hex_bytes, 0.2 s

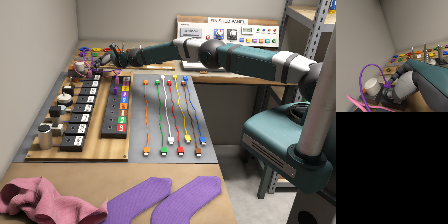R -288 549 1347, -87 49 -3, -5 -3 100, 8, tips 17 30 124, 16 61 126, 7 45 63. Base. Camera 608, 3 49 87, 100 -6 0

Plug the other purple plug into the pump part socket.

8048007FE800800800D807F77D58037FE83C8028017EC827800800800
